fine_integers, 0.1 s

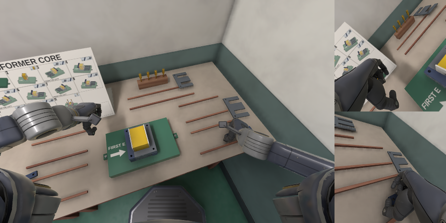R 396 -275 -2, 13 16 -98, 87 -49 4, 16, tips 17 25 107, 17 69 108, 6 44 75, -10 40 66, -21 39 60. L 381 270 113, 0 -1 -100, -100 1 0, 27, tips 16 -18 107, 16 -77 108, 6 -44 74, -10 -40 66, -21 -39 60. Base. Head 0 55. Camera 104 0 592, 57 0 -82, 0 -100 0
39570,-27475,-165,-26335,-15466,-3035,1639,1685,2506,10650,1698,6906,10759,649,4384,7461,-990,4000,6620,-2143,3928,5962,38109,26960,11324,22119,-22250,53,2734,1580,-1768,10694,1637,-7652,10795,628,-4353,7412,-984,-4009,6598,-2130,-3890,5963,0,0,0,-12,9613

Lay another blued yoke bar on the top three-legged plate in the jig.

39650,-29269,-212,-26339,-15470,-3025,1710,1670,2462,10630,1685,6846,10746,649,4385,7472,-1028,4012,6565,-2145,3934,5904,38099,26961,11313,22117,-22247,49,2740,1582,-1763,10688,1637,-7666,10800,628,-4354,7422,-986,-4010,6607,-2103,-3893,5970,-1,14,-2,-11,9611
